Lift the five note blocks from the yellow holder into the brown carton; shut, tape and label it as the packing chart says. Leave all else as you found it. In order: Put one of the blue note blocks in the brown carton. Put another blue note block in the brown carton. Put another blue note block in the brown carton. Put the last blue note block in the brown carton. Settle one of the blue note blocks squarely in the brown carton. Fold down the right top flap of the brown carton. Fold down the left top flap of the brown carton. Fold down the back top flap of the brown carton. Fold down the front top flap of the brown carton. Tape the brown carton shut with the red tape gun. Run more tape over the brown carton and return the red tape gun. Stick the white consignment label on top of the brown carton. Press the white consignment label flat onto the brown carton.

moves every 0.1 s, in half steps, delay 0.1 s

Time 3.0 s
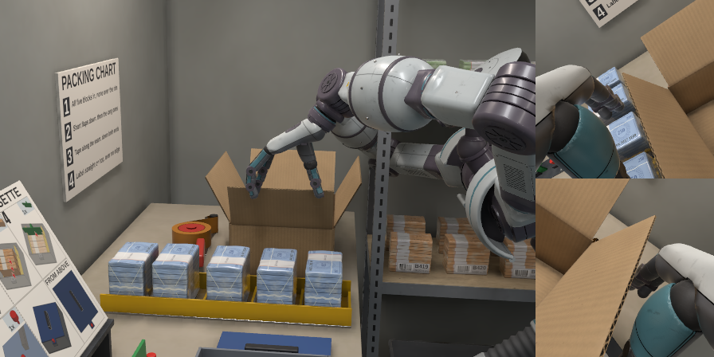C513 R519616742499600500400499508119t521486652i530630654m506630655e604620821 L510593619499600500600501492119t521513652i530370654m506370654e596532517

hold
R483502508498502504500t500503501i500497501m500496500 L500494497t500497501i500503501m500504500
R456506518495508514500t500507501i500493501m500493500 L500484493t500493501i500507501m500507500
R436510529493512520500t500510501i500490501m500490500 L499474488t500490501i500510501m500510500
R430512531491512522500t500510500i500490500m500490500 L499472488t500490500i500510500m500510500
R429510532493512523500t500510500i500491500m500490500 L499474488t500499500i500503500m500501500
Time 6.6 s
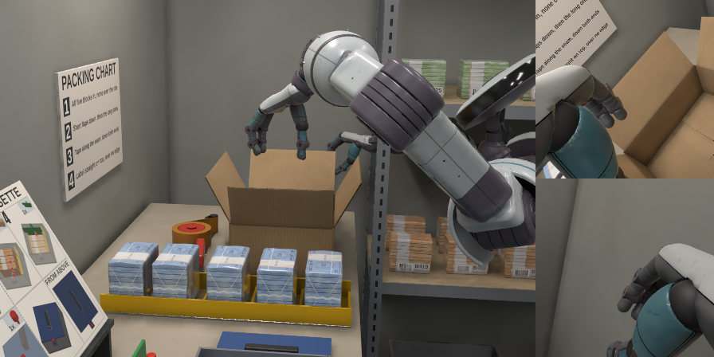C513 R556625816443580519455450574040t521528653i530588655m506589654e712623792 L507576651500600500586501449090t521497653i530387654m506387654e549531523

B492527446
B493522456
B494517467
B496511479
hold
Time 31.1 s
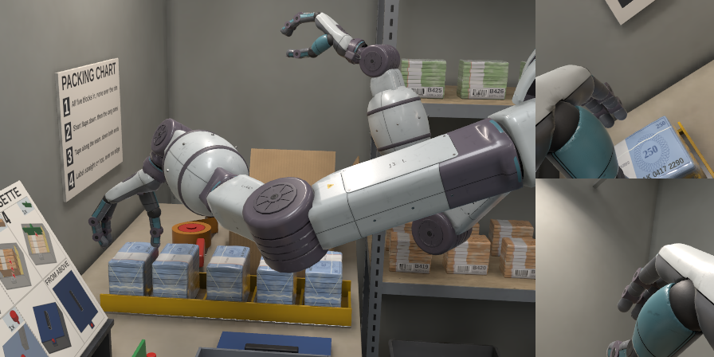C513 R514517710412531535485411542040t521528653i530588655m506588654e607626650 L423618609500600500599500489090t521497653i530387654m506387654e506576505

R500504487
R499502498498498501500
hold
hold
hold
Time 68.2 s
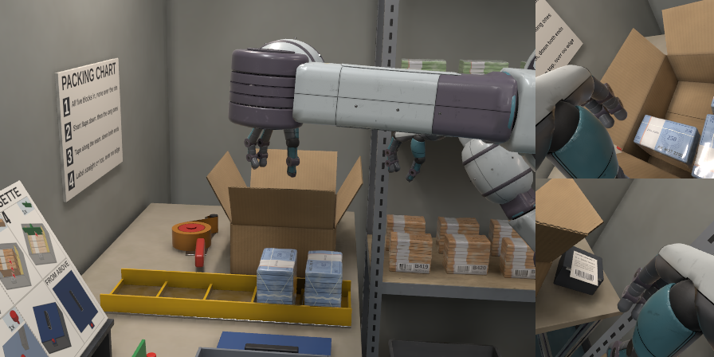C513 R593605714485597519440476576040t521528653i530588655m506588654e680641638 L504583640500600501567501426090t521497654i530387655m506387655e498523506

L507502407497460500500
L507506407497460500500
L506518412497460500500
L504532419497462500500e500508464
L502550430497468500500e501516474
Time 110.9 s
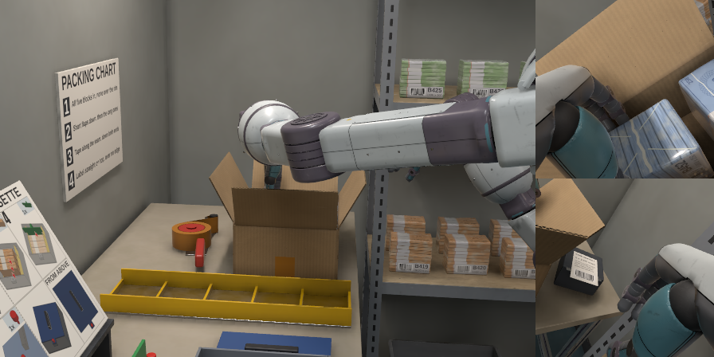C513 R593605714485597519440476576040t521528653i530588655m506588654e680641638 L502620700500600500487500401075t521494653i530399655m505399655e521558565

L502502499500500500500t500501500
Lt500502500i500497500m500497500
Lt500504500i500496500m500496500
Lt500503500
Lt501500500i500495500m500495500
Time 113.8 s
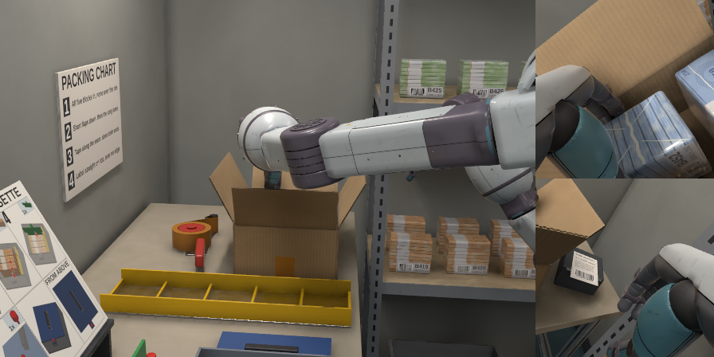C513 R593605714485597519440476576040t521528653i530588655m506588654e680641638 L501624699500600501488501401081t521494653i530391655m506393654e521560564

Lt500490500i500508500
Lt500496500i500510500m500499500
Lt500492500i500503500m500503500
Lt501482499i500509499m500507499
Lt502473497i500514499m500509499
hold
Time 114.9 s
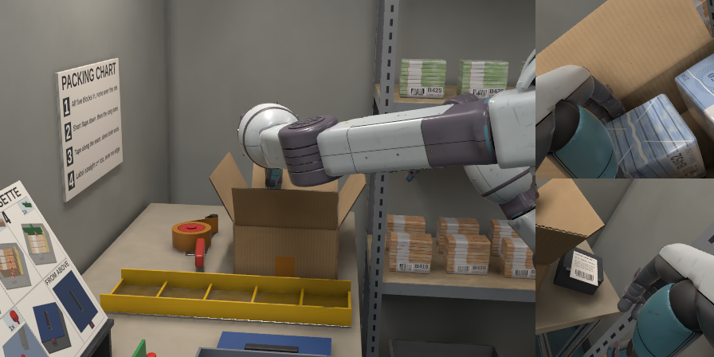C513 R593605714485597519440476576040t521528653i530588655m506588654e680641638 L502620699500600500488500401072t522488653i530395655m506395654e520558563

L516396495e484446492
L514396495e487444493
L510392497e486422495
L505382494e487412493
L502382486e487424487
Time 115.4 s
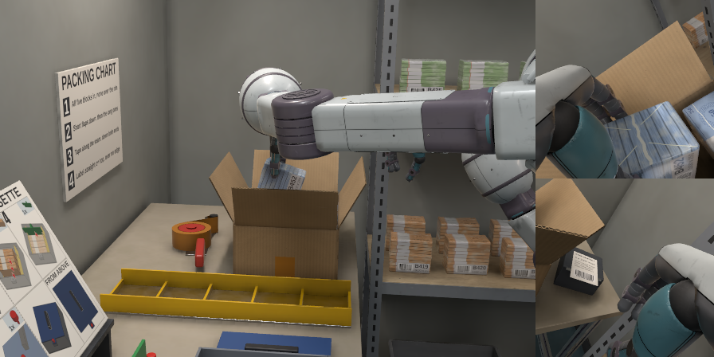C513 R593605714485597519440476576040t521528653i530588655m506588654e680641638 L505596698499600500487500401072t522488653i530396655m506395654e515543561

L497388472e485440477
L492390460e480444467
L486394453e478446459
L481402446e479452456
L477414440e478460449
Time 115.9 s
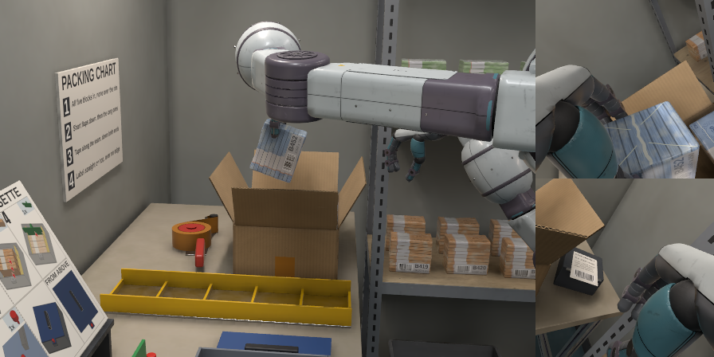C513 R593605714485597519440476576040t521528653i530588655m506588654e680641638 L504568691499600501487500401072t522488653i530395655m506395654e511527554

L470428435e478468441
L462446424e476478435
L453466415e472490428
L445478409499498498500e473498422
L441490407e475512421
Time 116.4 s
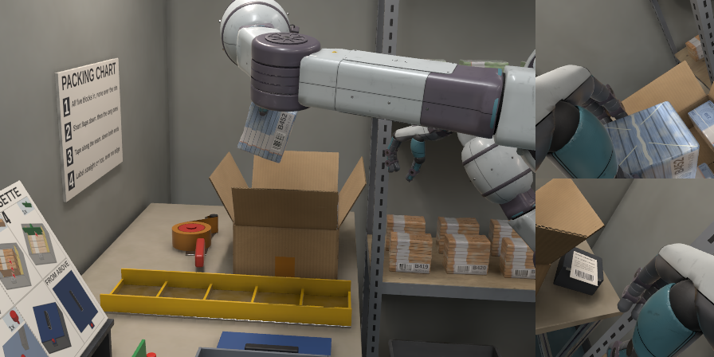C513 R593605714485597519440476576040t521528653i530588655m506588654e680641638 L498553676499600500487500401072t522488653i530396655m506395654e504520538

L440492405e478522421
L439496403e480522422
L439498403e485516421
L439492403499500498500e489506423
L441494404e493506425
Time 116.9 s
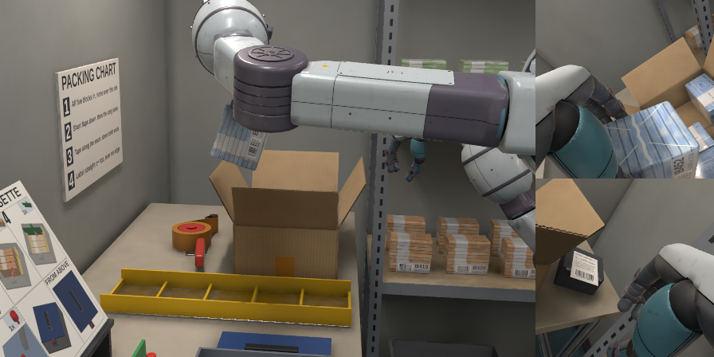C513 R593605714485597519440476576040t521528653i530588655m506588654e680641638 L481552649499600501488501401072t522488653i530396655m506395654e498525516

L441500404e495510428
L438502406e496510430
L438506409e499510436
L439514411e501514439
L440516412e503514442
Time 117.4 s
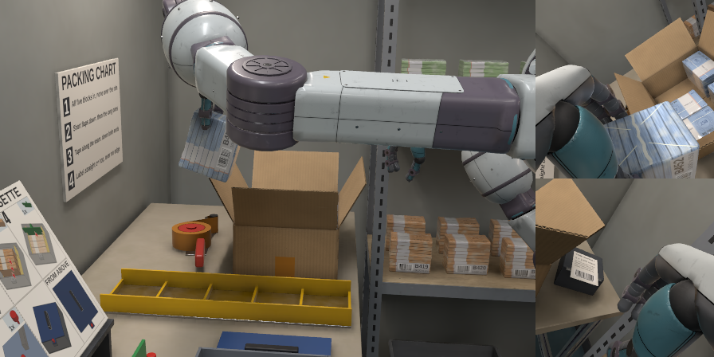C513 R593605714485597519440476576040t521528653i530588655m506588654e680641638 L465554625500600501488501401072t522488653i530396655m506395654e497528497

L439526413e503518448
L438536416e503524452
L438538419e504522456
L438540422e507520460
L438542422e506520465
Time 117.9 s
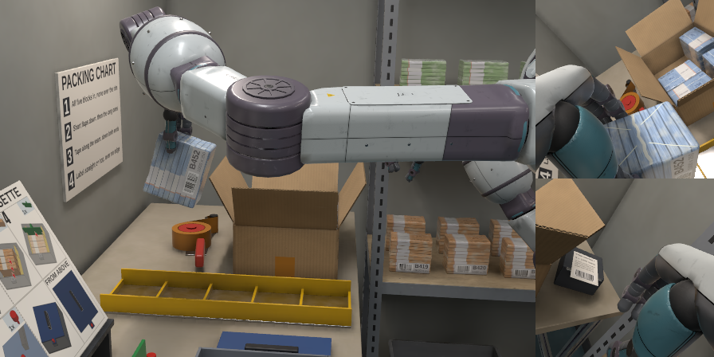C513 R593605714485597519440476576040t521528653i530588655m506588654e680641638 L449562603500600501488501401072t522488653i530396655m506395654e498534484

L439542421e506520468
L440542422e507520472
L443544425e506520478
L450552438t500472496i499517498m501511498e506522485
L461562452e504524489
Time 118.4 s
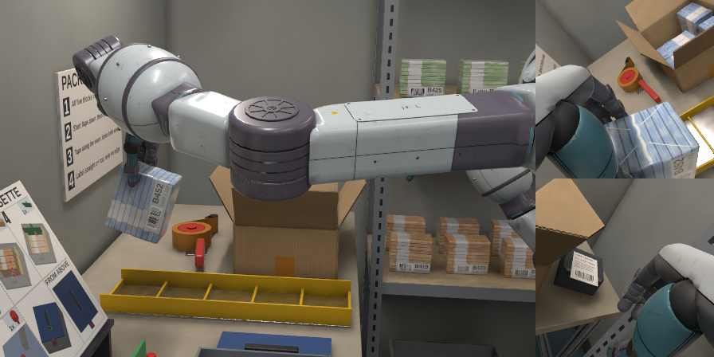C513 R593605714485597519440476576040t521528653i530588655m506588654e680641638 L433575583500600501488501401072t522488653i530396655m506395654e499540476

L474570469e505528496
L485578484e504534502
L491580494e504536505
L494586499e503538508
L494588499e504540509
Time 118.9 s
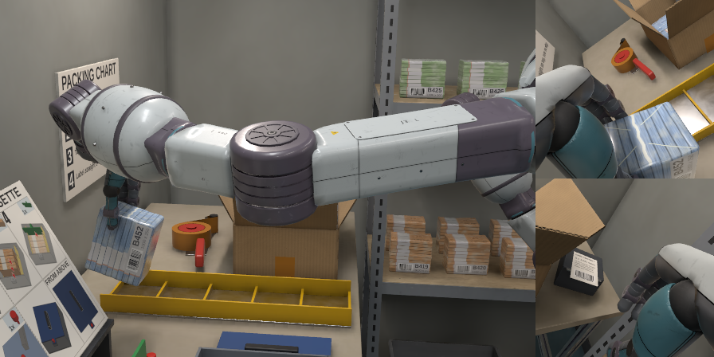C513 R593605714485597519440476576040t521528653i530588655m506588654e680641638 L425595575500600500488500401072t521488653i530396655m506395654e501548475

L496584501e507538512
L497566500e506528511
L501532502t502472497i499516499e502514506
hold
hold
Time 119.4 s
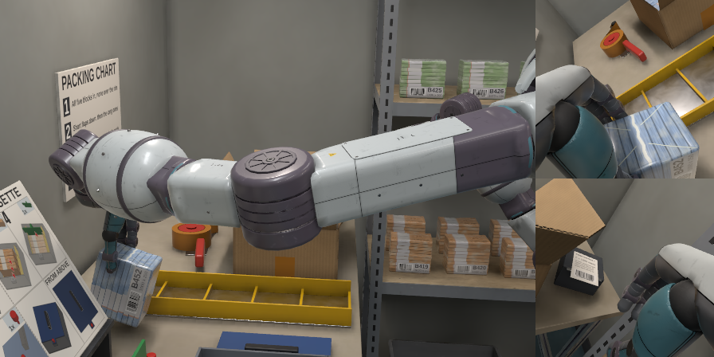C513 R593605714485597519440476576040t521528653i530588655m506588654e680641638 L424615575500600500488500401072t521488653i530396655m506395654e502557477

hold
hold
L502510499
L502522499
L502524499
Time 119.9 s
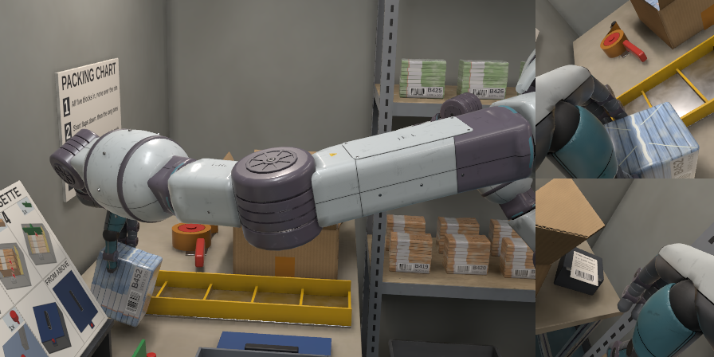C513 R593605714485597519440476576040t521528653i530588655m506588654e680641638 L424615576500600500488500401072t521488653i530396655m506395654e502557477

L500510500
L500498500
hold
hold
hold
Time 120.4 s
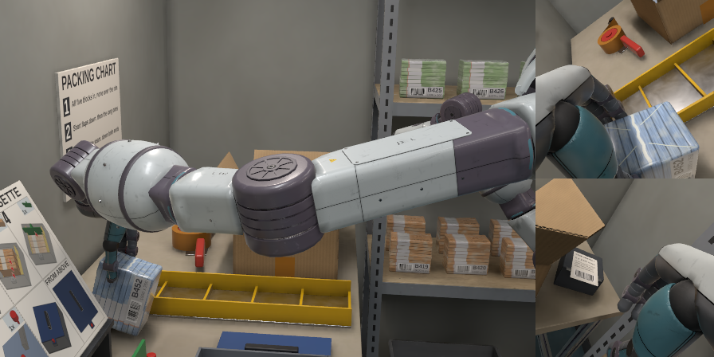C513 R593605714485597519440476576040t521528653i530588655m506588654e680641638 L424620576500600500488500401072t521488653i530396655m506395654e502559478

L510496500498500501500
L519496498500500503500
L529494495499500506500
L536490495502500509500e509496450
L546492495501500512500e514494439
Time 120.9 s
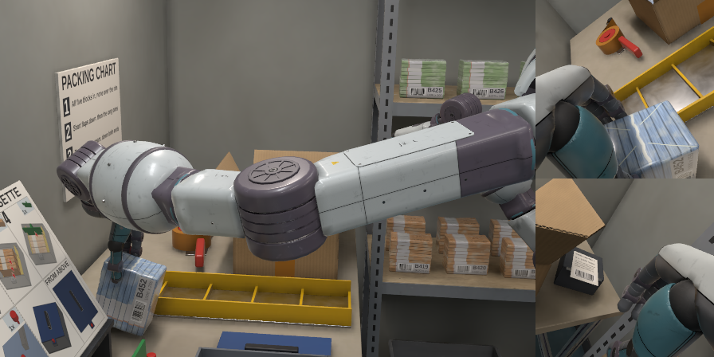C513 R593605714485597519440476576040t521528653i530588655m506588654e680641638 L426620575499600500489500401072t521488653i530396655m506396654e503560474

L555496493501500514500e519496433
L562498493501500514500e520498431
L565502493501500514500e522498433
L564510491501502514500e522500440
L564520491501502514500e523502445
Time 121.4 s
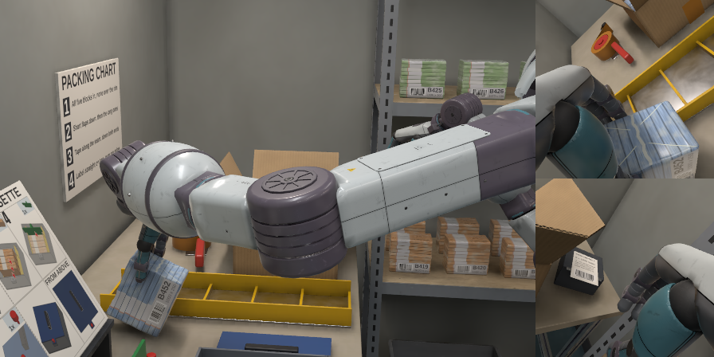C513 R593605714485597519440476576040t521528653i530588655m506588654e680641638 L440619574485599502490500401072t521488654i529396655m506396654e508559457

L562530493501502514500e523506452
L561542494501500514500e523510457
L554550494501500514500e522514463
L548558493500502513500e520518470
L536556495500502513500e517520477
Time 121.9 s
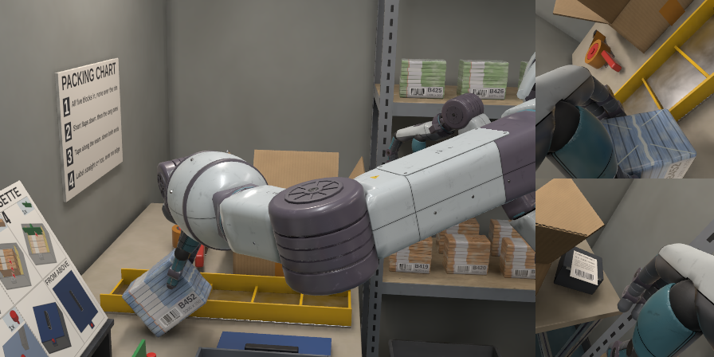C513 R594605713485597519440476576040t521528653i530588655m506588654e680641638 L454622572472596504490501401072t521489653i529396655m506396654e514559444

L529550495501500512500e515518481
L525530496501500512500e515512483
L525524496502500509500t501479498i500512499m500507500e511510489
L516516498501500504500t500493500i500504500m500503500
L507506500t500501500i500499500m500500499
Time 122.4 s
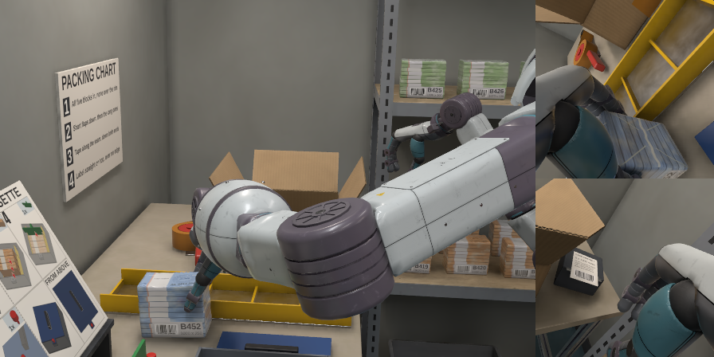C513 R593605714485597519440476576040t521528653i530588655m506588654e680641638 L462633571461592504489500401072t521488653i529396655m507396654e518564439

Lm500499500
Li500499500
Lt500501500i500499500m500499500
Lt500502500i500497500m500497500
Lt500507500i500493500m500493500
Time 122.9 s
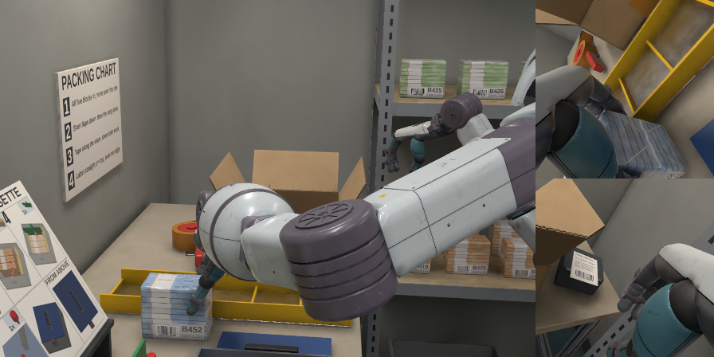C513 R593605714485597519440476576040t521528653i530588655m506588654e680641638 L464635571460591505489500401077t522491653i529394655m507394654e518564439

Lt500506500i500494500m500495501
Lt500503500i500498500
L497498500499500498500m499499500
L480492500498500484500
L461482505497500470500
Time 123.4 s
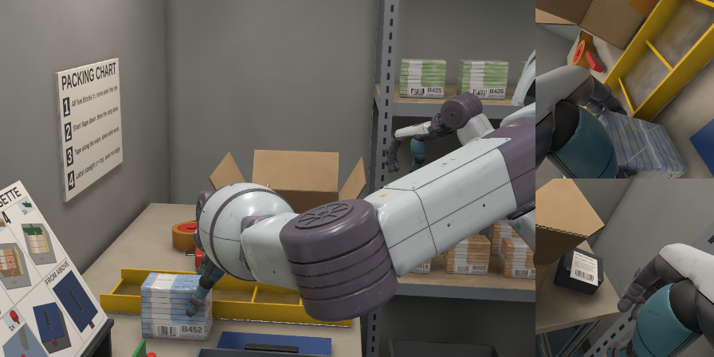C513 R593605714485597519440476576040t521528653i530588655m506588654e680641638 L464635571460592504489500401088t522497654i529388655m506388655e518564439

L448474507496500462500
L449476509495500461500
L449476506495500461500
L455476507495500464500
L471484505497500477500
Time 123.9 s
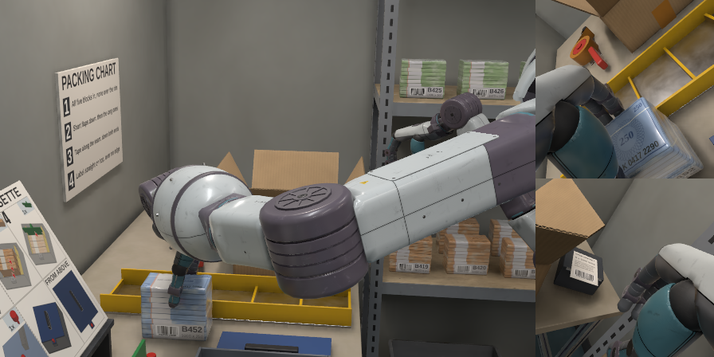C513 R593605714485597519440476576040t521528653i530588655m506588654e680641638 L455630572486599502489500401089t522497654i529388655m506387654e511562451

hold
L499502498
hold
hold
hold
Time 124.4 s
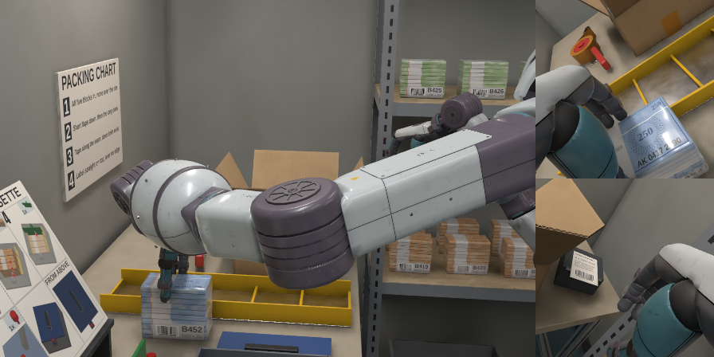C513 R593605714485597519440476576040t521528653i530588655m506588654e680641638 L450628573500600500488500401088t522497654i529388655m506387654e509562457

L500502500
hold
hold
hold
L510504497500498500500
L518506497500496500500m500502500e503492485
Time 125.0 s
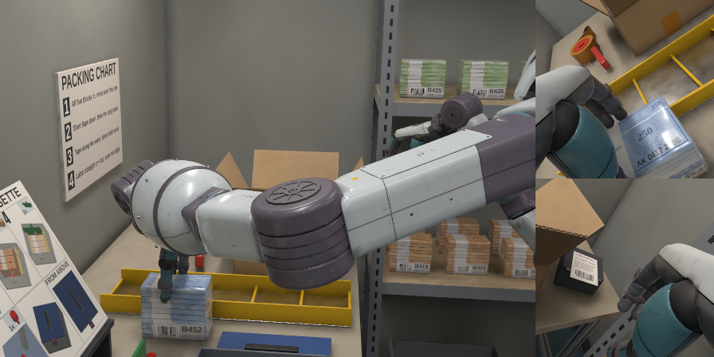C513 R593605714485597519440476576040t521528653i530588655m506588654e680641638 L451628573500600500489500401088t522497654i529388655m506387654e509562457

L515504496t500496500i500504500m500505500e503492488
Lt500493500i500507500m500509500
Lt500490500i501510500m500510500
Lt500490500i501510500m500510500
Lt500501500i500499500m501500500
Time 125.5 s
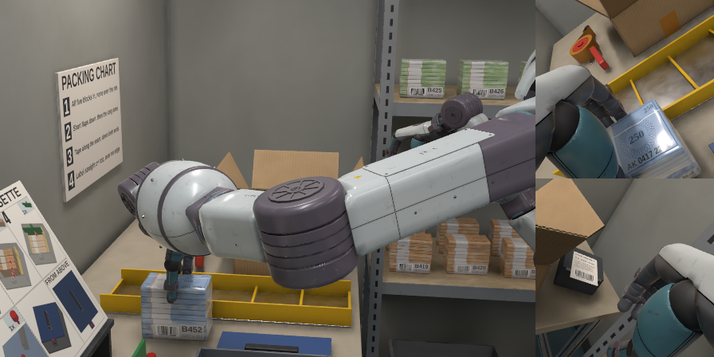C513 R593605714485597519440476576040t521528653i530588655m506588654e680641638 L453628572500600500490500400075t522490654i530394655m506395654e510561454

Lt500492500i500504500m500502500
Lt500480499i499510499m500505499
L500498500t501474498i500516499m500509499
L500482500
L500458500t501474497i500518498m500512498
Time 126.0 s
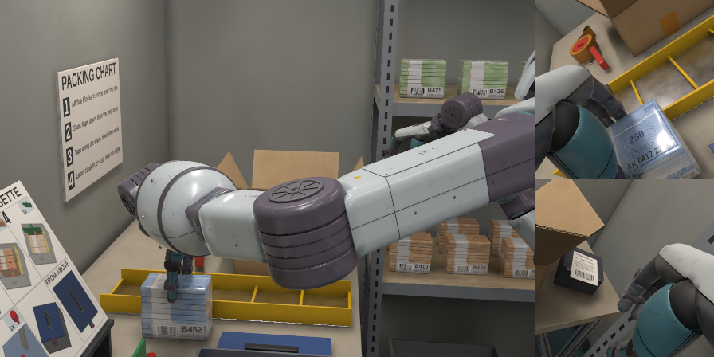C513 R593605714485597519440476576040t521528653i530588655m506588654e680641638 L453628572500600500490500400073t522488654i530396655m506395655e510561454

L498418501
L500388503m500511498
L504374505e489446496
L509378511e488446501
L515384526e485452514
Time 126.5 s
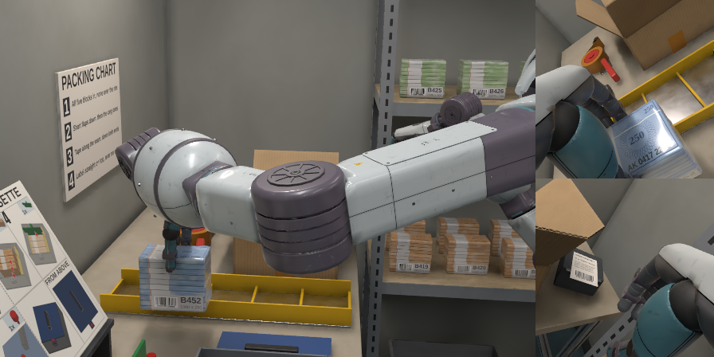C513 R593604714485597519440475576040t521528653i530588655m506588654e680641638 L453613572499600500490500400072t522489654i530397655m506396655e508554453

L523394543e484458525
L529400554e480460533
L531398557499502498500e481458537
L531398557e482458542
L532402558500502500500e483456543
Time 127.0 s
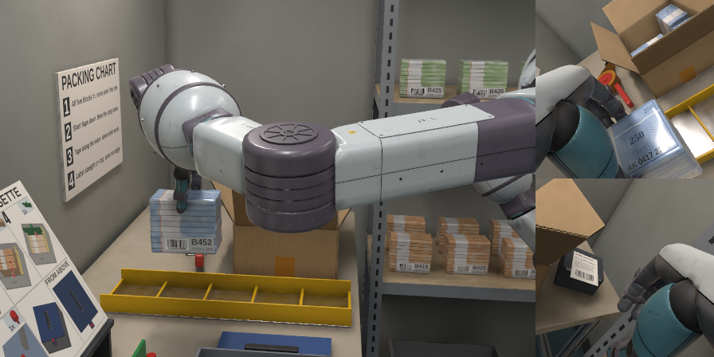C513 R593605714485597519440476576040t521528653i530588655m506588654e680641638 L459583583500600500490500401072t522489654i530397655m506396655e504543459

L533414563e484460548
L535426569e484466555
L537440578e485470562
L541456587e486474567
L545474594e486482574
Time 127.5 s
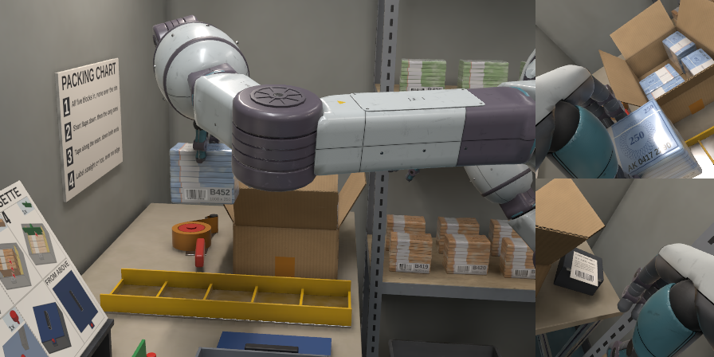C513 R593604714485597519440476576040t521528653i530588655m506588654e680641638 L467563599500600500489500401072t522489654i530397655m506396655e500533472

L547482600e488486577
L546490603e490488583
L549494603e494490585
L548494605e499490587
L548492605e501488590
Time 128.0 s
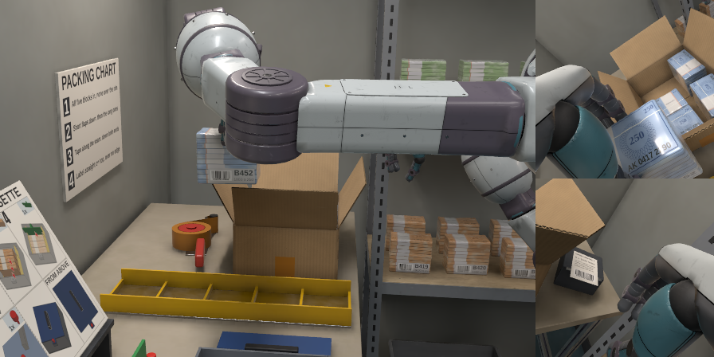C513 R593605714485597519440476576040t521528653i530588655m506588654e680641638 L478561625501600499489499401072t522489654i530397655m506396655e497530493

L549494603e504488590
L549496603e507490591
L548492605e513488593
L546494603e517488595
L546492603e523488596
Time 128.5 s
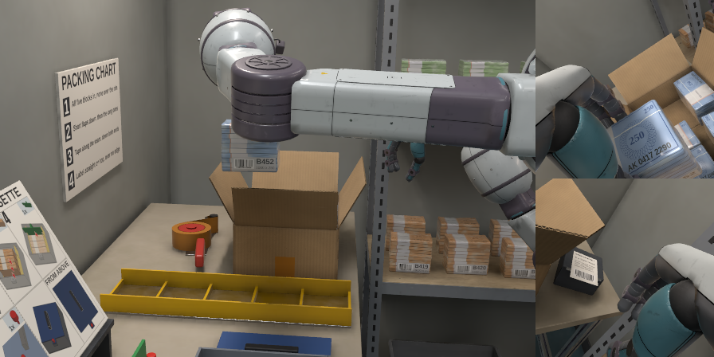C513 R593605714485597519440476576040t521528653i530588655m506588654e680641638 L490561652501600499489499401072t522489654i530397655m506396655e498528517

L548496602e526490596
L545504599e528494592
L541514592t502473496e530502585
L530534582e530514575
L524550570e527524565
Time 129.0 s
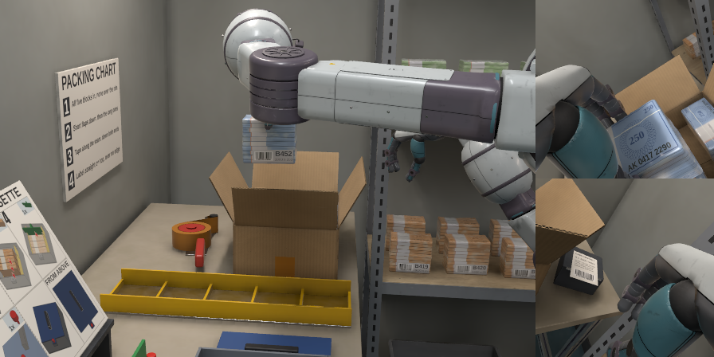C513 R593605714485597519440476576040t521528653i530588655m506588654e680641638 L502563678501600499489499401072t522489654i530397655m506396655e505526542

L515574559e526538553
L511588550e522530546
L507596548e524524542
L504590542e523528540
L504558525e515526523
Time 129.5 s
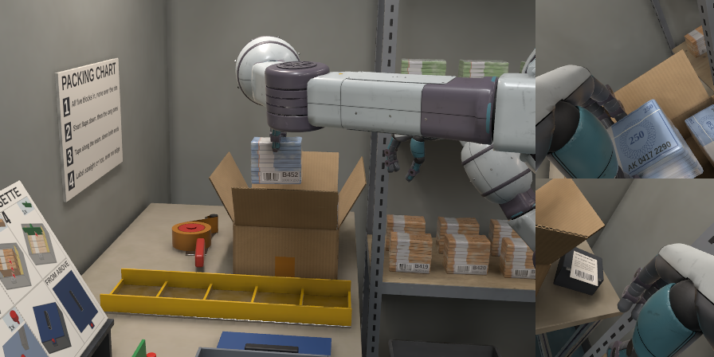C513 R593605714485597519440476576040t521528653i530588655m506588654e680641638 L505582694501600499489499401072t522489653i530397655m506396655e512533557

L500520507e505510506
Le498496497
hold
L500500497
L500514503501502502500
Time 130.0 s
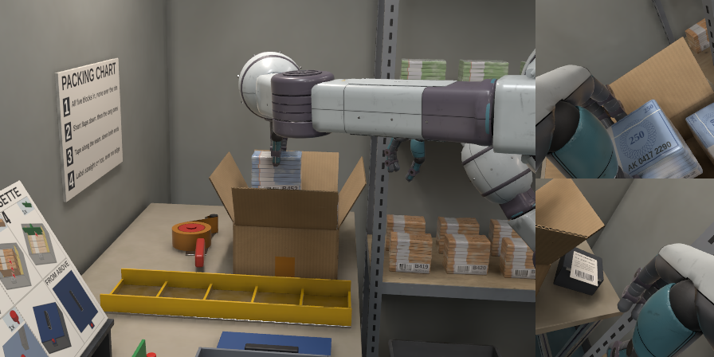C513 R593605714485597519440476576040t521528653i530588655m506588654e680641638 L506591698500600500489500401072t522489653i530397655m506396655e514537560

L500536503501504502500
L500558500500504500500
L502564499e506534505
L502572499e508536504
L503584498e511544504
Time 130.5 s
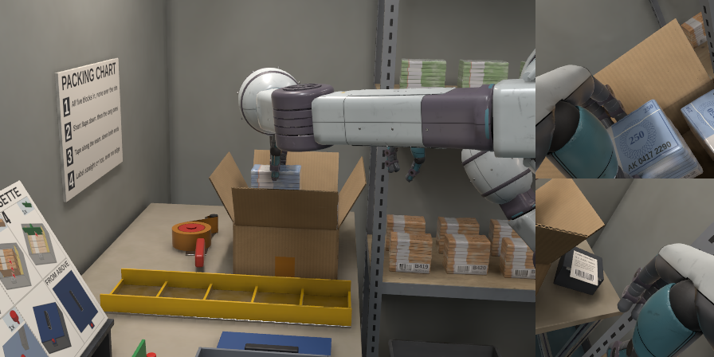C513 R593605714485597519440476576040t521528653i530588655m506588654e680641638 L505602698500600500487500401072t522489653i530397655m506396655e515544561

L503590498e512552506
L502582499e512546506
L500558500e509532506
L500540497t500480498i499512499m500508498e505520504
L502514499t500493500i500504500m500503500
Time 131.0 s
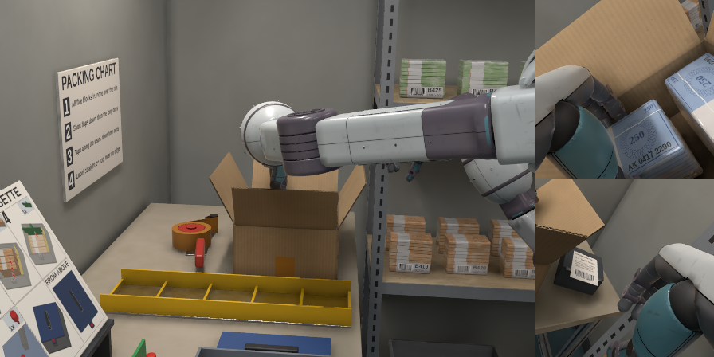C513 R593605714485597519440476576040t521528653i530588655m506588654e680641638 L505624698500600500487500401072t522489653i530397655m506396655e519556562

Lt500501500i501500500m500499500
Li500499500
Li500499500m500499500
Lt501500500i500499500m500499500
Lt500502500i500497500m500497500
